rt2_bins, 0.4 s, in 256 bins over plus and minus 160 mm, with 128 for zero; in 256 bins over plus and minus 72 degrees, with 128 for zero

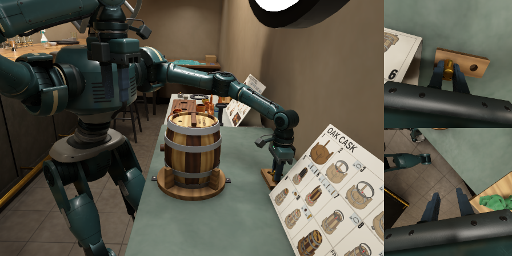R 372 -191 378, 0 1 -100, 99 12 0, 34. L 614 284 44, -1 1 -100, -62 78 1, 19. Base. Camera 860 -563 531, -55 75 -36, 80 60 4

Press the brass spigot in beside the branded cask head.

0 128 128 128 128 128 128 176 101 110 191 128 128 128 254 128 128 128
